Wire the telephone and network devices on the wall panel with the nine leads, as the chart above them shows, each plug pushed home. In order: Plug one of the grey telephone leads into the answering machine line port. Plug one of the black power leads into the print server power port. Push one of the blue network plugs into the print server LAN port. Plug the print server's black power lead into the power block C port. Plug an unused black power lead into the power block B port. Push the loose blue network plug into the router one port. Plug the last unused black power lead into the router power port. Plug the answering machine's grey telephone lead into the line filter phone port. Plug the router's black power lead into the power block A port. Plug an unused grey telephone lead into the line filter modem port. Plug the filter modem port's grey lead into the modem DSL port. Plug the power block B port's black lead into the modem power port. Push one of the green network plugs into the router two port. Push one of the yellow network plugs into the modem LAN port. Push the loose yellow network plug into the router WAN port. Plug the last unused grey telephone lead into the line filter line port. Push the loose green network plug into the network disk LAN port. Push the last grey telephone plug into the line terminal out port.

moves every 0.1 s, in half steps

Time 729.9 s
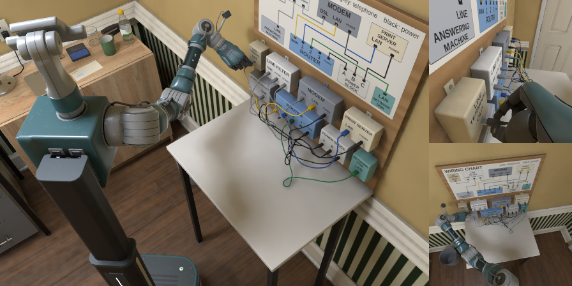C550 R516748563554580524549493413000t515535624i518556626m506545563r490543556l478542551e447738500

R502498501
hold
hold
hold
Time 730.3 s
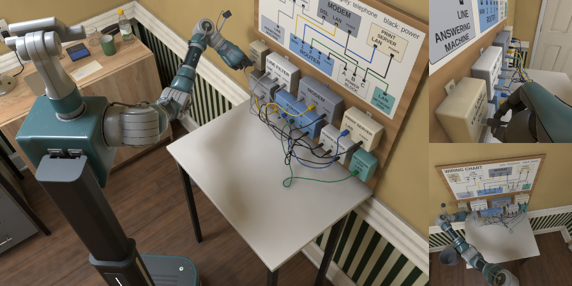C550 R516748563554581524549493413000t515535624i518556626m506545563r490543556l478542551e447737501

hold
Rt507519493
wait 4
Rt508519492
hold
hold
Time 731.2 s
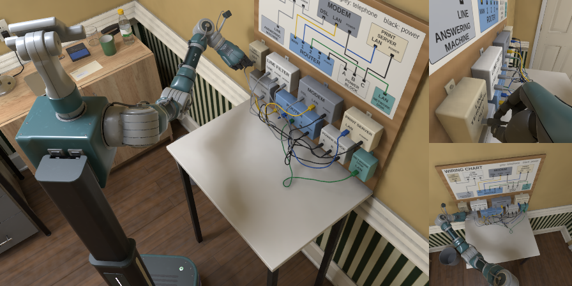C550 R516748563554581524549493413000t515536624i518556626m506545563r490543556l478542551e447737501

hold
hold
hold
hold
Rt509519493
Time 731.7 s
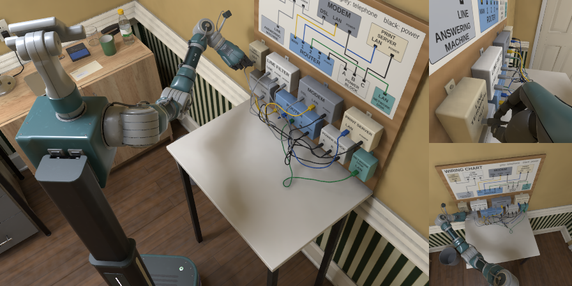C550 R516748563554581524549493413000t515536623i518556626m506545563r490543556l478542551e447737501

hold
hold
hold
hold
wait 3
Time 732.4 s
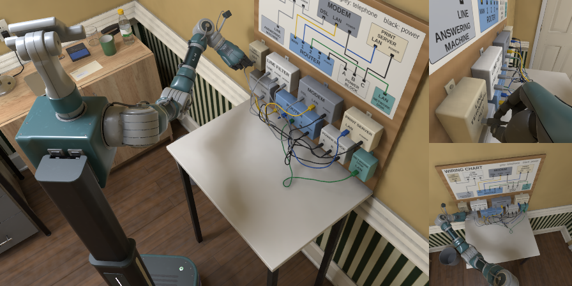C550 R516748563554581524549493413000t516535623i518556626m506545563r490543556l478542551e447737501

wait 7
Rt510519493
hold
hold
hold
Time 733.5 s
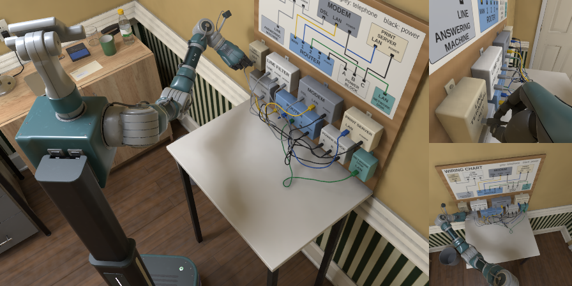C550 R516748563554581524549493413000t516535624i518556626m506545563r490543556l478542551e447737501

hold
hold
hold
hold
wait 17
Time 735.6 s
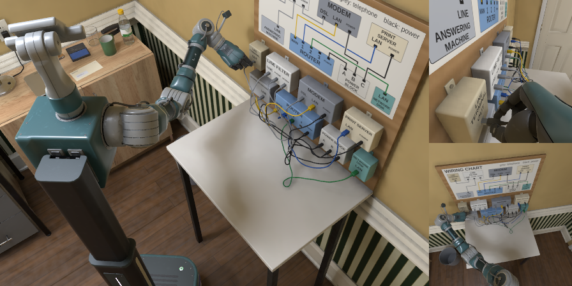C550 R516748563554581524549493413000t517535624i518556626m506545563r490543556l478542551e447737501

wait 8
R503498499503502499500
R499498497505506498500
R498500495510508498500
R495500491514510498500
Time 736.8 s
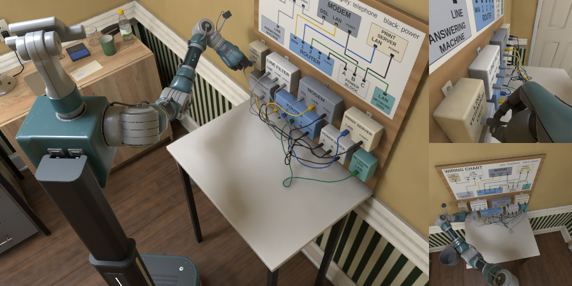C550 R516748562555579526546497411001t517535624i518556626m506545563r490543556l478542551e447738501

R495500491514510498500
R496500494508508497500
R498500499t503519493i502478490
R500498500
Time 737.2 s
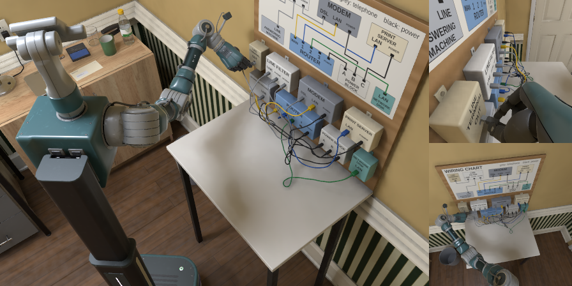C550 R516749562558577527542501409000t521535624i517556626m506545563r490543556l478542551e446738500

hold
hold
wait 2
Rt501519493i503479490
hold
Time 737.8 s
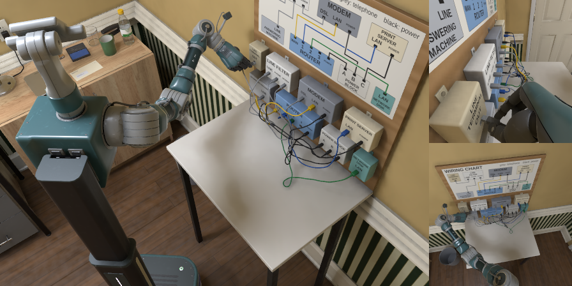C550 R516749562558577527542501409000t520535624i517556626m506545563r490543556l478542551e446738500

hold
hold
hold
R495498496496490498500i502478490
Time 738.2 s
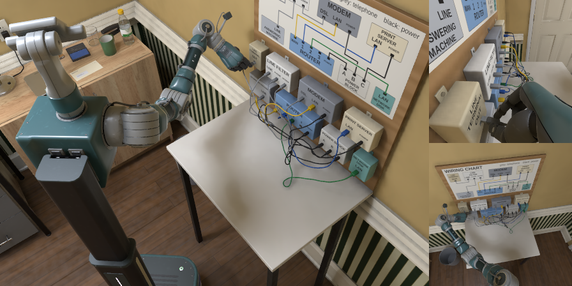C550 R516749562558577527542501409001t519535624i519556626m506545563r490543556l478542551e446738500

R494498495492480494500
R490498493488476492500
R490498493488478492500
R495498497491486496500
